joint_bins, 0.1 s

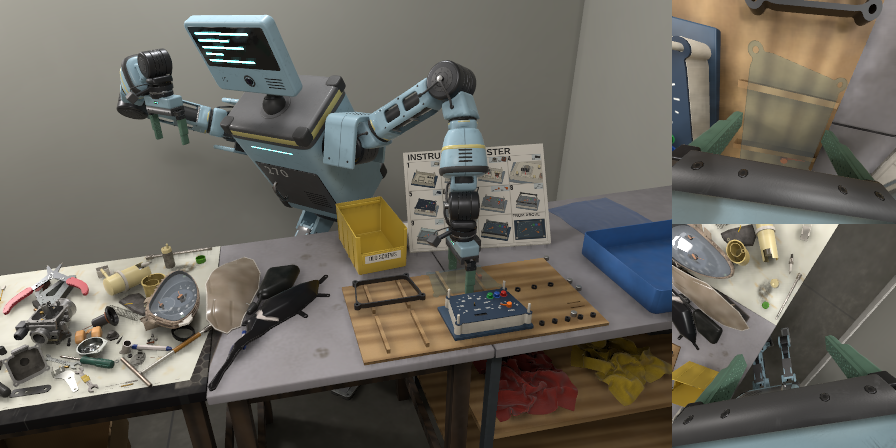R joints 149 40 -71 108 -57 115 -100, 393 -179 376, 0 0 -100, 0 -100 0, 110. L joints 45 131 -77 117 -55 28 -74, 166 623 32, 0 1 -100, -71 -70 0, 110. Torso joints 327. Base. Camera 1243 1065 792, -70 -55 -46, -59 81 -7

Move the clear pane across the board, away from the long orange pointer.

128 128 128 128 128 128 128 255 128 128 128 128 128 128 128 255 128 128 128 128
